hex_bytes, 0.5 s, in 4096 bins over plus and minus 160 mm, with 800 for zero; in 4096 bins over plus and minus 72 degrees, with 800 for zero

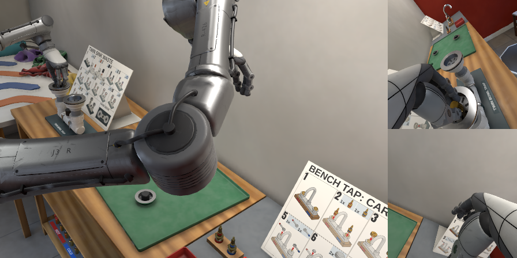R 80 354 770, 0 100 0, 89 0 47, 104, tips 9 -10 133, 25 112 135, 7 113 135, -11 113 131. L -567 651 1433, 1 100 0, -81 1 59, 10, tips 16 -37 134, 26 -63 136, 6 -64 135, -11 -47 60. Base. Camera 843, 3 51 86, 100 -5 0

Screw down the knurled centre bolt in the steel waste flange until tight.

8017F87FC8008008000008008008008008008008008008008008008008008057FC80380283AFFF7F683B8178057EA8087FA7ED80B800800800800800800
